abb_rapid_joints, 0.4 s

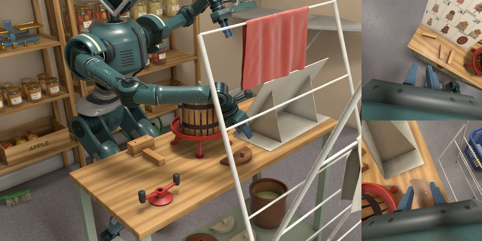R joints 77 18 -70 45 -87 68 -44, 673 -99 110, 23 49 -84, 90 -43 -1, 42. L joints 81 94 -45 122 -82 97 29, 357 411 323, 43 0 -90, -1 -100 0, 23. Torso joints 318. Base. Camera 1204 -1293 768, -51 75 -42, 84 54 -5
T_ROB_R: MoveAbsJ [76.9,18.2,-70.1,45.1,-87.4,67.7,-44.1], vmax, fine, tool0;
T_ROB_R: g_MoveTo 42.1;
T_ROB_L: MoveAbsJ [80.6,94.4,-45.0,122.1,-82.3,97.5,28.8], vmax, fine, tool0;
T_ROB_L: g_MoveTo 22.9;
Set_torso [318.0];
Set_base [0.0,0.0,0.0];

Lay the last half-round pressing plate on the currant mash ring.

T_ROB_R: MoveAbsJ [75.9,19.5,-70.4,46.7,-88.0,66.4,-42.6], vmax, fine, tool0;
